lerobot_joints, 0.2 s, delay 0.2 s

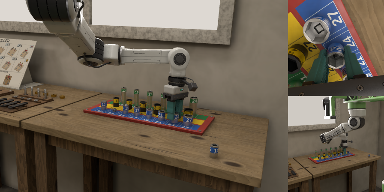R joints -26 64 89 91 -65 -92 -135, 757 -199 27, -1 0 -100, -94 34 1, 32. Torso joints 480. Base. Camera -248 -522 356, 88 40 -24, 42 -91 4
{"j1.pos": -25.9, "j2.pos": 64.1, "j3.pos": 88.8, "j4.pos": 91.3, "j5.pos": -64.6, "j6.pos": -91.9, "j7.pos": -134.7, "grip.pos": 34, "t1.pos": 479.9, "forward.pos": 0.0, "left.pos": 0.0, "turn_left.pos": 0.0}

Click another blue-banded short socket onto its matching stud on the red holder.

{"j1.pos": -25.9, "j2.pos": 63.2, "j3.pos": 89.5, "j4.pos": 90.5, "j5.pos": -63.4, "j6.pos": -90.7, "j7.pos": -134.3, "grip.pos": 0, "t1.pos": 478.9, "forward.pos": 0.1, "left.pos": 0.0, "turn_left.pos": 0.0}
